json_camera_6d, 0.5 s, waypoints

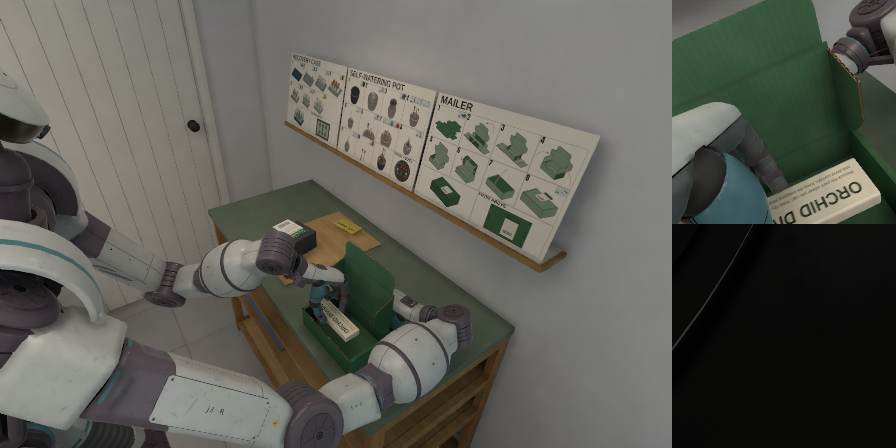R 108 271 1082, -51 50 70, -51 -83 23, 23, tips 21 28 153, 22 88 154, 9 55 93. L -8 238 1003, 13 91 40, -81 33 -49, 25, tips 22 -26 153, 22 -86 155, 9 -56 78. Base. Camera 866, -1 -84 -55
{"right": {"position": [0.108, 0.271, 1.082], "rotation": [-0.698, 0.242, -0.674, -0.507, -0.832, 0.226], "gripper": 0.023, "thumb": [0.021, 0.028, 0.153], "index": [0.022, 0.088, 0.154], "middle": [0.009, 0.055, 0.093]}, "left": {"position": [-0.008, 0.238, 1.003], "rotation": [0.575, 0.259, -0.776, -0.808, 0.329, -0.488], "gripper": 0.025, "thumb": [0.022, -0.026, 0.153], "index": [0.022, -0.086, 0.155], "middle": [0.009, -0.056, 0.078]}, "base": [0.000, 0.000, 0.000]}

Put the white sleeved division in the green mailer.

{"right": {"position": [0.108, 0.271, 1.083], "rotation": [-0.699, 0.244, -0.673, -0.507, -0.832, 0.225], "gripper": 0.023, "thumb": [0.022, 0.028, 0.153], "index": [0.022, 0.088, 0.154], "middle": [0.009, 0.054, 0.092]}, "left": {"position": [0.036, 0.267, 1.032], "rotation": [0.562, 0.260, -0.785, -0.817, 0.326, -0.477], "gripper": 0.009, "thumb": [0.024, -0.042, 0.150], "index": [0.024, -0.071, 0.151], "middle": [0.009, -0.056, 0.078]}, "base": [0.000, 0.000, 0.000]}
